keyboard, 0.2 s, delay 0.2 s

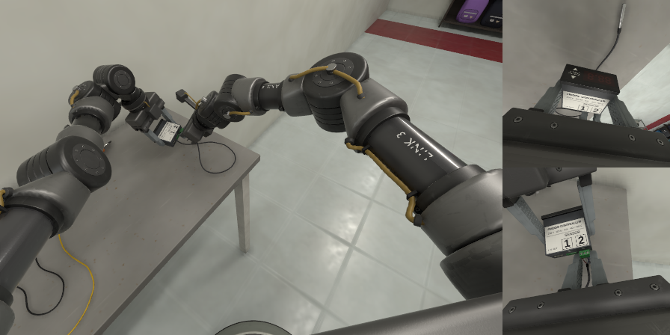R -213 503 579, -61 69 39, 33 -23 92, 15. L -272 500 574, 34 93 11, 33 -23 92, 71. Camera 1379, 0 76 65, 100 0 0

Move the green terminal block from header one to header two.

R> a4 w1 x15 L> x15
